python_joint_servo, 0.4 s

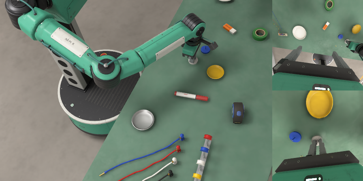R joints 75 14 -85 75 -105 88 -118, 650 -9 20, 0 0 -100, -1 -100 0, 11. L joints 82 39 -59 88 82 -116 46, 644 259 263, 0 0 -100, 0 -100 0, 110. Torso joints 640. Camera 948 -780 1149, -34 40 -85, 88 44 -15
right.servo_j([1.310, 0.236, -1.480, 1.311, -1.825, 1.533, -2.066])
right.gripper.move(0.011)
left.servo_j([1.437, 0.673, -1.033, 1.538, 1.437, -2.017, 0.807])
left.gripper.move(0.110)
torso.move(0.640)

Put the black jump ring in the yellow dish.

right.servo_j([1.310, 0.236, -1.480, 1.310, -1.824, 1.534, -2.067])
right.gripper.move(0.008)
